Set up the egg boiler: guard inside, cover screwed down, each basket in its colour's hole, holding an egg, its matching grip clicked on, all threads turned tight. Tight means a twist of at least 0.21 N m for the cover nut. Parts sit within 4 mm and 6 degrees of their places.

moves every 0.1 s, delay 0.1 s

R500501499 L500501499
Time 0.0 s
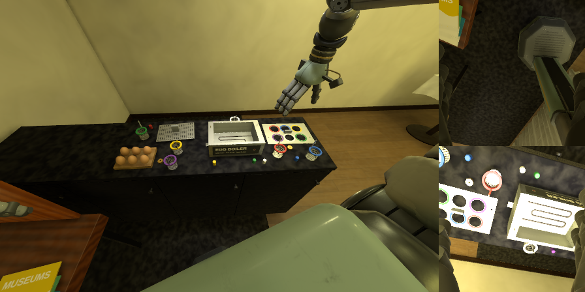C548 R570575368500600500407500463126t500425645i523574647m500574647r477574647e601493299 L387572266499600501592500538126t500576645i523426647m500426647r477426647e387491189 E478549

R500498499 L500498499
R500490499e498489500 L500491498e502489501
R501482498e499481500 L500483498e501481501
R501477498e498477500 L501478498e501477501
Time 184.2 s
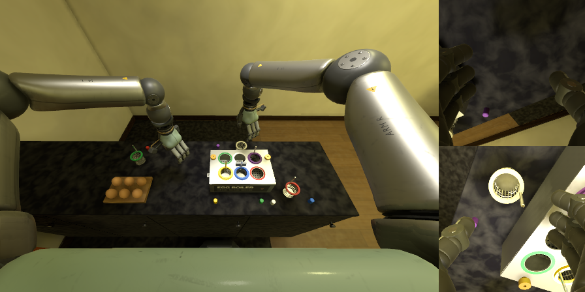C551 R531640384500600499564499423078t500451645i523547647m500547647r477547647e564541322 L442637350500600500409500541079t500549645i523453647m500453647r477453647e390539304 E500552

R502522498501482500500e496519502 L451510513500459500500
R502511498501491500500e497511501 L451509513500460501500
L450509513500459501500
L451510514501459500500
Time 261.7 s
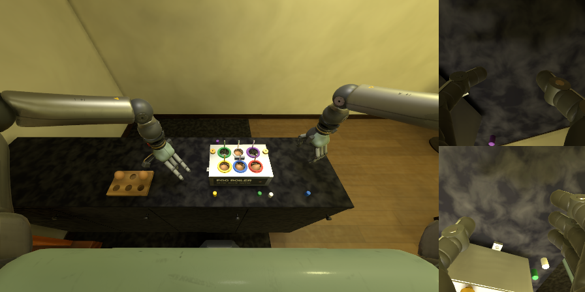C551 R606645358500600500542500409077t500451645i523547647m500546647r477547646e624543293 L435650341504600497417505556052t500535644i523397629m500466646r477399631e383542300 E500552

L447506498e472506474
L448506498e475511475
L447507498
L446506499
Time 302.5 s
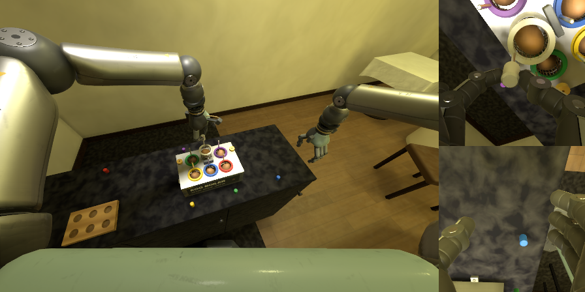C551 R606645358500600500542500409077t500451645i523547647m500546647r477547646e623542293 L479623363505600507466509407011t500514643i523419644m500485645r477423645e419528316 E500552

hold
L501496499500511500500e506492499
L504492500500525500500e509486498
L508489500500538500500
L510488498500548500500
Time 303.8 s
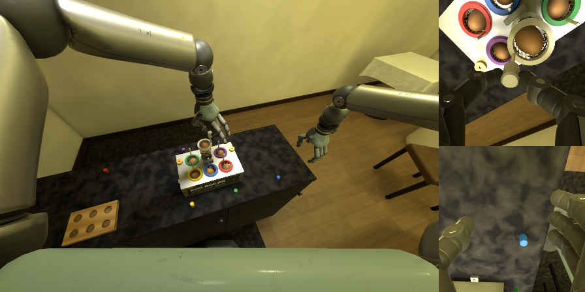C551 R606646358500600500542500409077t500451645i523547647m500546647r477547646e623543293 L488610357505600493420509559011t500514643i523419644m500485645r477423645e434508310 E500552

L495488487500554500500e510487493
L493488488500553500500e508488493
L491489489499552500500e506489493
L489489491499552500500e504490493
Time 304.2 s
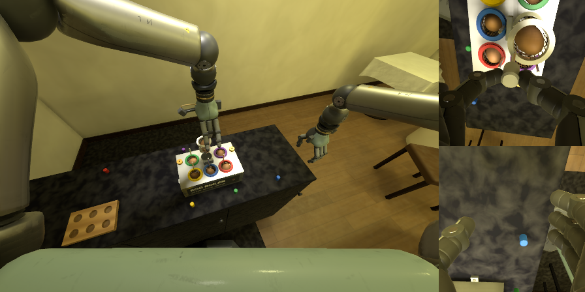C551 R606646358500600500542500409077t500451645i523547647m500546647r477547646e623543293 L487605352499600491488509599011t500514643i523419644m500485645r477422645e436503307 E500552

L489488494500552499500e501489492
L488489495501550498500e494489491
L490495495505531489500e464495492
L494501494509511479500
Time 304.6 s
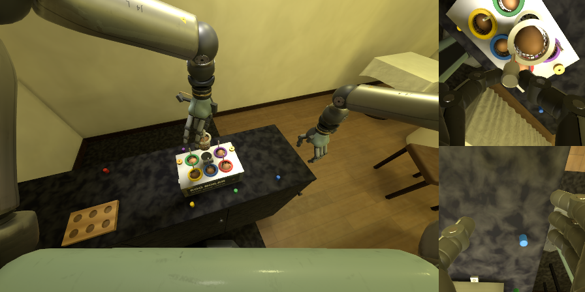C551 R605646358500600500542500409077t500451645i523547647m500546647r477547646e623542293 L482600350496600495558506581011t500514643i523419644m500485645r477422645e428499303 E500552

L496502493510502474500
L497502493509500472500
L499502494509499472500
L500503494510499472500
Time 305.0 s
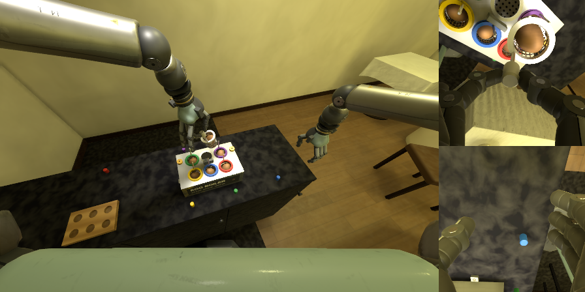C551 R606645358500600500542500409077t500451645i523547647m500546647r477547646e624543294 L482601348535593510556471577011t500514643i523419644m500485645r477423645e396510297 E500552

L502503494510500473500
L501503494509500472500e447555476
L500503494509500472500
L499503495510500473500
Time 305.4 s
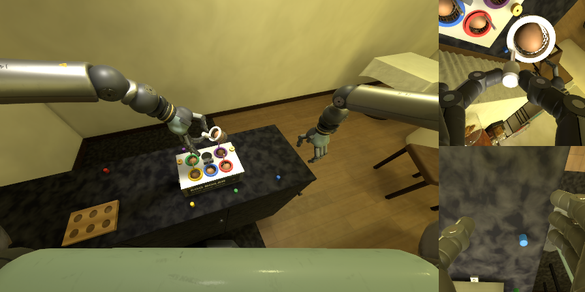C551 R606646358500600500542500409077t500451645i523547647m500546647r477547646e623543294 L483601347568570522538441571011t500514643i523419644m500485645r477422645e373531286 E500552

L500503496510500473500
L501502497509500474500
L500502498506500484500
Lt500469482i500501500m500547467
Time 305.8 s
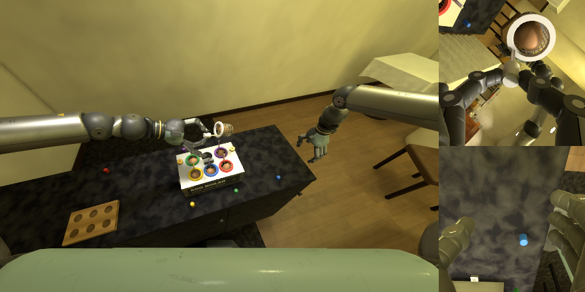C551 R606645358500600500542500409077t500451645i523547647m500546647r477547646e624543294 L484602346588537530512422562011t500514643i523419644m500485645r477422645e366547278 E500552

L501500499501500498500
hold
Li500502501
hold
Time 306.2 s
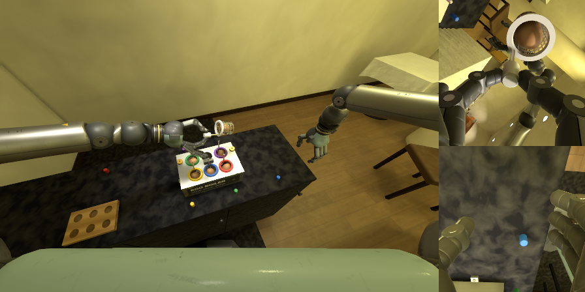C551 R606646358500600500542500409077t500451645i523547647m500546647r477547646e623543294 L484602346589534530510421560011t500514643i523420644m500485646r477422645e365548278 E500552

hold
L500500499
hold
hold
hold
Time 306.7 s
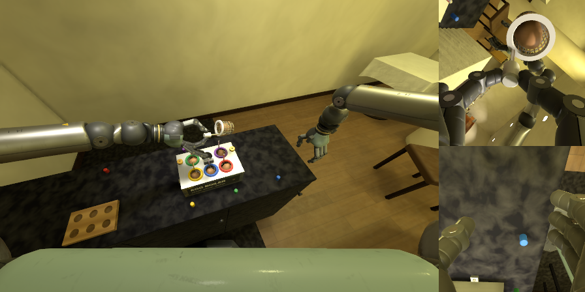C551 R606646358500600500542500409077t500451645i523547647m500546647r477547646e623543294 L484602346589534530510421560011t500514643i523422645m500485646r477422645e365548278 E500552

L500500499502501495500
L500501499503501491500
L499501499504500490500
L500500499504499490500
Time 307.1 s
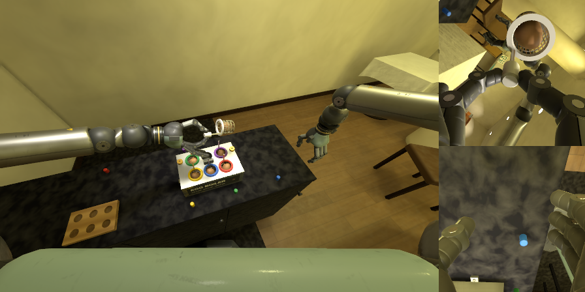C551 R606646358500600500542500409077t500451645i523547647m500546647r477547646e623543294 L484602346592524531502418557011t500514643i523422645m500485646r477422645e365551278 E500552

L500501498503500491500
L501501498503500491500
L501501499504500491500e504510506
L500500499500500490500
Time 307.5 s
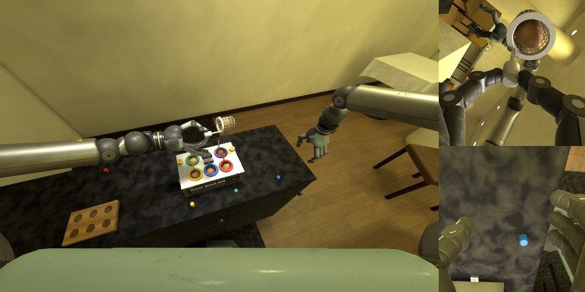C551 R606645358500600500542500409077t500451645i523547647m500546647r477547646e623543294 L485601346594510532491416553011t500514643i523422645m500485646r477422645e366556279 E500552

L500496499482501486500
L500491498462502481500
L499489499453503480500e500504501
L497489501452503481500e500504500
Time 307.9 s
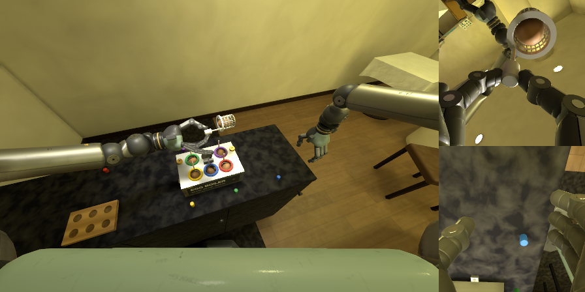C551 R606645358500600500542500409077t500451645i523547647m500546647r477547646e624542294 L484598346596500528475454585011t500514643i523422645m500485646r477422645e366560279 E500552

L497490504452503482500e501505501
L497492506451504483500
L498492507450503485500
L498495507456502490500
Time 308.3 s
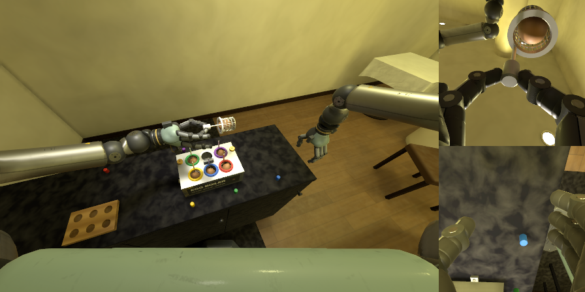C551 R606645358500600500542500409077t500451645i523547647m500546647r477547646e623543294 L483594349596494526477531592011t500514643i523422645m500485646r477422645e366563279 E500552

L499499500492501500500
L501504492530499509500e499492502
L503507490547498514500
L503509491550498517500
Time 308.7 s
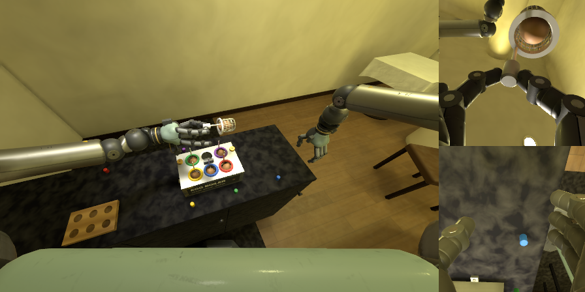C551 R606645358500600500542500409077t500451645i523547647m500546647r477547646e624543294 L484595348596498526474506596011t500513643i523422645m500484646r477422645e366560279 E500552

L502511493549498518500
L501511495550498520500e501490502
L501511497548499520500e500489503
L500511499547500521500e502491503
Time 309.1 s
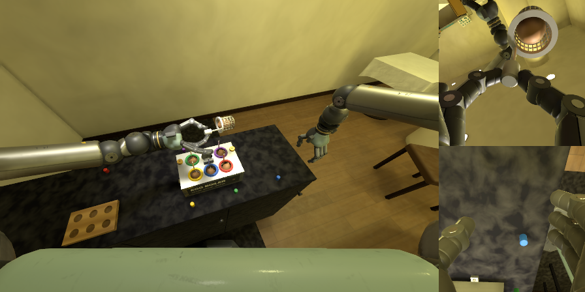C551 R606645358500600500542500409077t500451645i523547647m500546647r477547646e623543294 L485600346595507530482433572011t500513643i523422645m500484646r477422645e366557279 E500552

L498512501548501521500e500500499
L498510503549502519500
L497510505550502518500
L496508507549501517500
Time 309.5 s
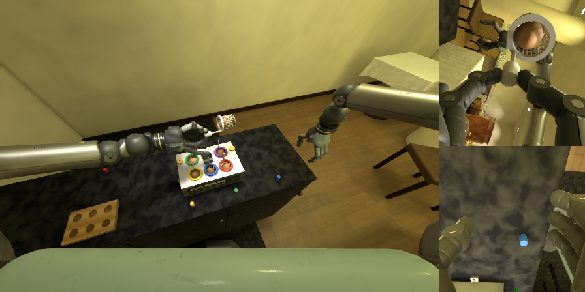C551 R606645358500600500542500409077t500451645i523547647m500546647r477547646e624542294 L484604348593513536511401507011t500513643i523422645m500484646r477422645e366557279 E500552

L496507509550501515500
L497504508544501512500
L499501500511500503500
L501498492474499493500
